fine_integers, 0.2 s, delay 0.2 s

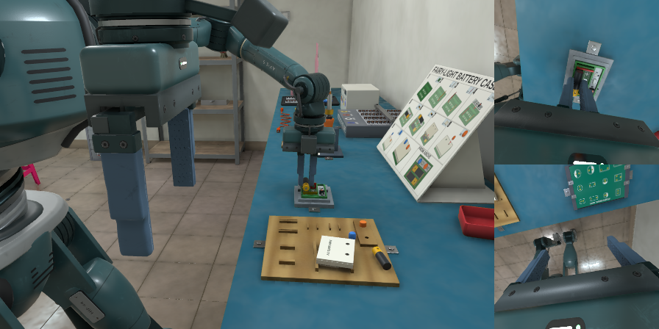R 332 -252 1045, 0 0 -100, 0 -100 0, 110. L 469 302 847, -2 2 -100, 100 -1 -2, 13. Base. Camera 432 -526 1172, -11 94 -33, 99 11 -2
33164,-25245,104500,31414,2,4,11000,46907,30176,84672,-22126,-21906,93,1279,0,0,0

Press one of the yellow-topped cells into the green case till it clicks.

33148,-25234,104512,31414,5,7,11000,46897,30236,83808,-22140,-21909,77,874,-14,21,1
